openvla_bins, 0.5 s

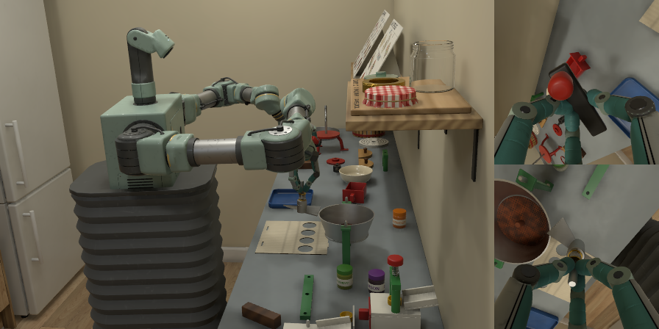R 153 64 1613, 7 95 30, -99 2 16, 2, tips 0 -11 146, 5 3 145, -7 6 146. L 220 -71 1994, 65 64 41, -42 75 -51, 13, tips 0 22 146, 6 -9 141, -6 -9 141. Base. Camera 800, -6 -95 -30

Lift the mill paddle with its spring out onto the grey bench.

104 212 149 130 128 128 49 128 128 128 128 128 128 128 127 127 128 128 128 128 128 128 35 128 128 128 128 128 128 128 128 128 128 128 128
